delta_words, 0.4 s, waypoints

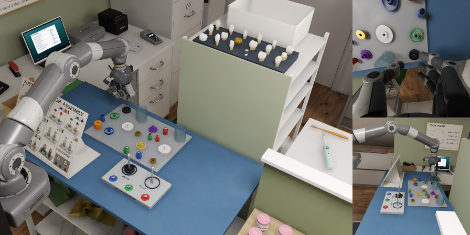R -205 1156 1581, 8 100 6, -66 1 75, 34, tips 0 -30 176, 30 27 178, 0 27 178, -30 27 178. Base. Camera 1274, 3 63 78, 100 -4 0

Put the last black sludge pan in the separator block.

R left 2 down 3 away 18 tipaway 1 tipright 1 open 1t500499500i500500500m500500500r500500500 B500500500
